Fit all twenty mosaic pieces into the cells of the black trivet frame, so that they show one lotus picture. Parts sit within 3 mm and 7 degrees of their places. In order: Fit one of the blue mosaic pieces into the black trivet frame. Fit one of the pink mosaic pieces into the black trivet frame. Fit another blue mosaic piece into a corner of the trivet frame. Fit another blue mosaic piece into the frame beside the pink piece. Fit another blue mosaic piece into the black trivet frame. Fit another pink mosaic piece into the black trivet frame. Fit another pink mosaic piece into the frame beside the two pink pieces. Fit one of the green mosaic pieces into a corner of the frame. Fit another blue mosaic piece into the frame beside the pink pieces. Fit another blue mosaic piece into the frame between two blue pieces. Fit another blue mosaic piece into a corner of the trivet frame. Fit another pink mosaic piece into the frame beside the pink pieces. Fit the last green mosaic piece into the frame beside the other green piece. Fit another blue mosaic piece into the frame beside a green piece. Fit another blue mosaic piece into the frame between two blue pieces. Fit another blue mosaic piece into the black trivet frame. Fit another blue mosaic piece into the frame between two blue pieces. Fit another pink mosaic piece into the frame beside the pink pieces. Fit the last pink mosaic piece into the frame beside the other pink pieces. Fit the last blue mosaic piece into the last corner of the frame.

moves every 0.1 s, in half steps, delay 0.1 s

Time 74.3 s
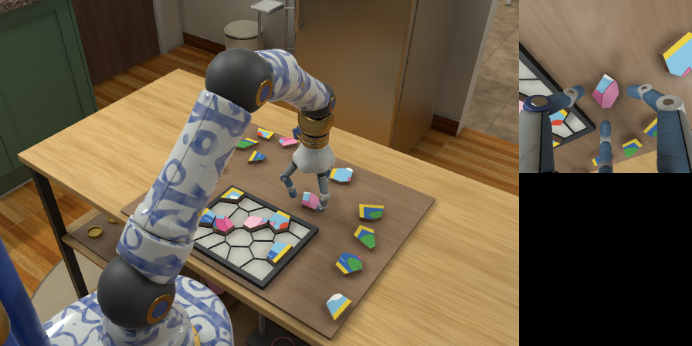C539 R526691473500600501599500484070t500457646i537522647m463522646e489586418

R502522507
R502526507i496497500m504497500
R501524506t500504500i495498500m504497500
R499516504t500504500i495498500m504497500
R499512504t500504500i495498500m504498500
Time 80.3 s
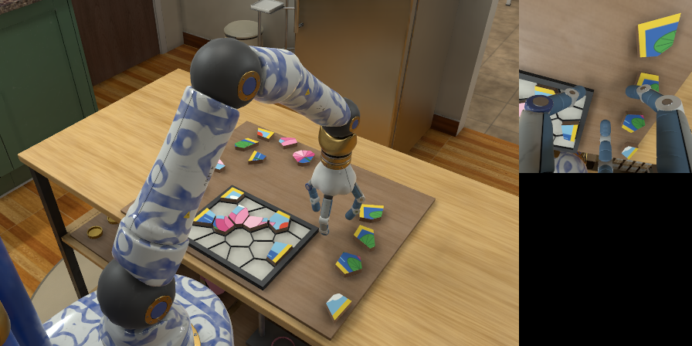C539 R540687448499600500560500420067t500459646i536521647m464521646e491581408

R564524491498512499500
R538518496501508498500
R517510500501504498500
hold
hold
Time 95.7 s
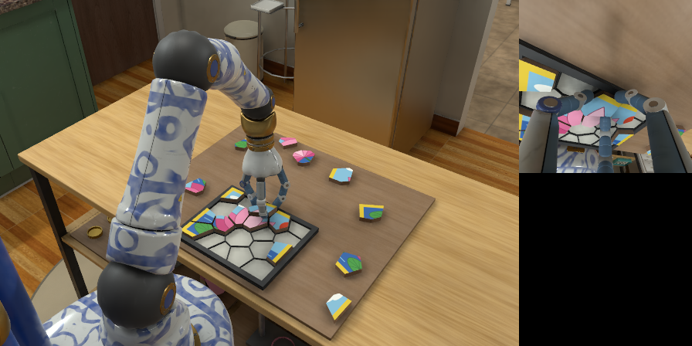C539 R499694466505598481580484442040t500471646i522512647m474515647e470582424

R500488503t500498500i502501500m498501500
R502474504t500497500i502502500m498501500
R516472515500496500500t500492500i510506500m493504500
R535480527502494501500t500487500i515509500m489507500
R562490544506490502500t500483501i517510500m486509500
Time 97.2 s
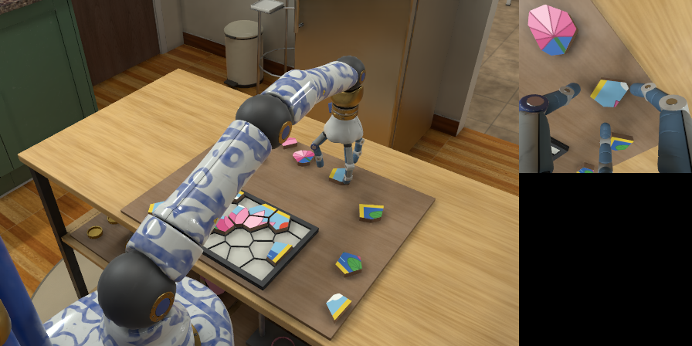C539 R548691498500600500594500466082t500451647i542524647m458524647e499619437

R509506512
hold
hold
R502504507
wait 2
R504512508502500501500t500503500i498499500m502499500
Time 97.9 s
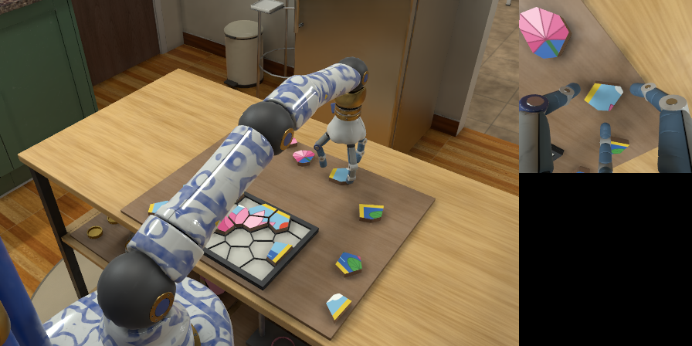C539 R548691499501600500594499466082t500451647i542524647m458524647e499620437

R506522509503500502500t500505500i496498500m504498500
R506526509t500505500
R504524508t500505500i496497500m504498500
R502518507t500505500i496497500m505497500
R502514507t500505500i495497500
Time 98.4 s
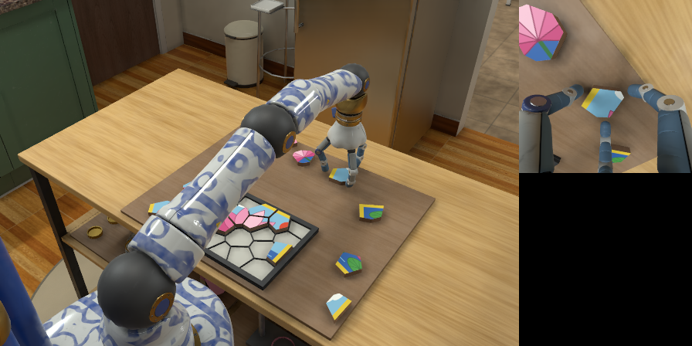C539 R548696499500600502594501466071t500457647i538522647m462522647e500622437

Rt500505500i495498500m505497500
Rt500505500i495497500m505497500
Rt500505500i495497500m505497500
Rt500505500i495497500m505497500
Rt500502500i499500500m501500500
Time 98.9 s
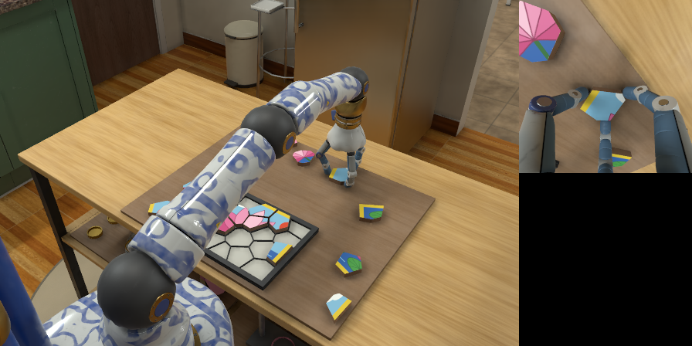C539 R548697499500600502594501466056t500464647i532518647m468518647e500622437

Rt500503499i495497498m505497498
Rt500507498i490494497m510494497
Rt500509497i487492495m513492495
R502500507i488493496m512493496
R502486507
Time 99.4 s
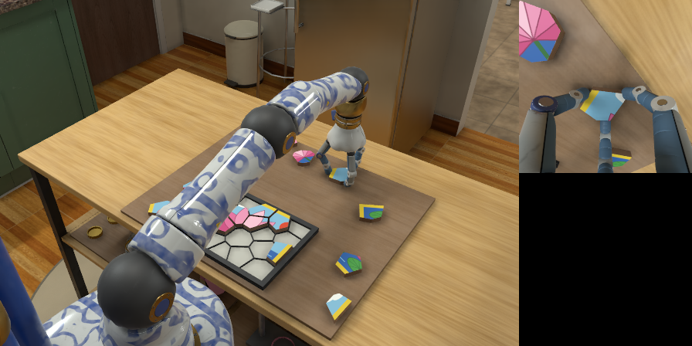C539 R548696499500600502594501466054t500465646i530517646m469517646e500622437

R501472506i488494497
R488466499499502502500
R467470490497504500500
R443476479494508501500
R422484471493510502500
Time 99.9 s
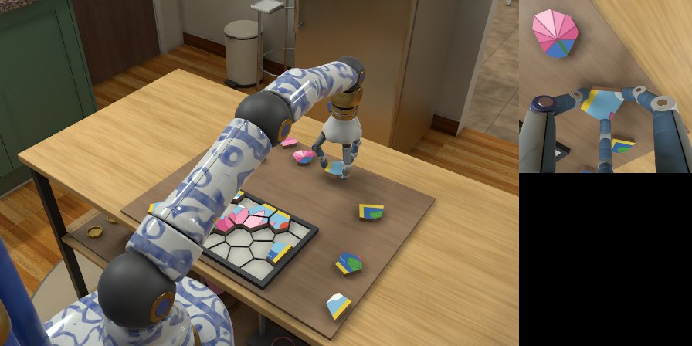C539 R539688495500600499593500462038t500472644i523513645m477513644e496610434

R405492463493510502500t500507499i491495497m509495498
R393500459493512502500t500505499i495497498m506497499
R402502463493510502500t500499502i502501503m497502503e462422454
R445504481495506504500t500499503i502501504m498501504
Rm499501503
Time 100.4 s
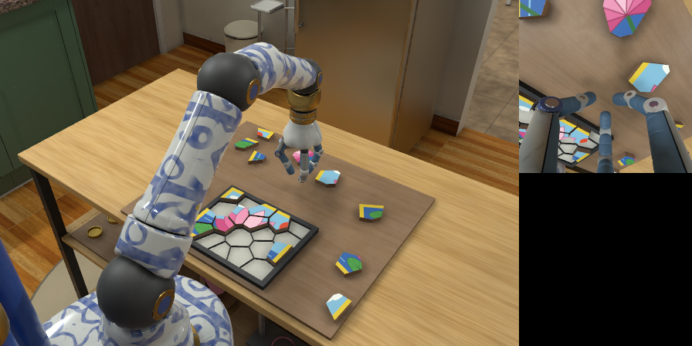C539 R518687487498600496590500455032t500474646i520512646m480512646e484592428

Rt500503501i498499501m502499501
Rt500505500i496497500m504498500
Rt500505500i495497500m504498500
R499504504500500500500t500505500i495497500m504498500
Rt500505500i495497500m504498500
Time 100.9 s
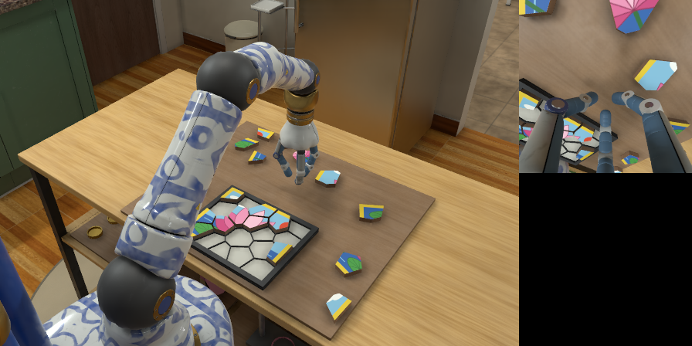C539 R518687487498600495590500455021t500480647i515509647m484509647e485593428

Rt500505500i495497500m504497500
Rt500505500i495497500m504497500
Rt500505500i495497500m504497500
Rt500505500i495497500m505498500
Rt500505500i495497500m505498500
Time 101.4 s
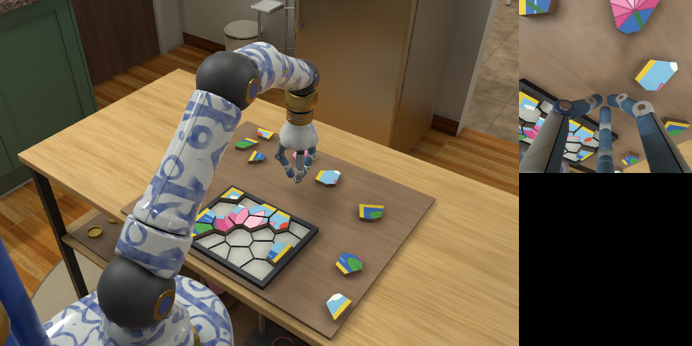C539 R518687487498600495590500455006t500488647i508505647m490506647e485592428

Rt500505500i495497500m505498500
R509500502t500495500i507504500m495502500
R525492494t500488500i512507499m490506500
R548486483t500483500i516510499m485508500
R572484474501498498500t500482500i517510500m483510500
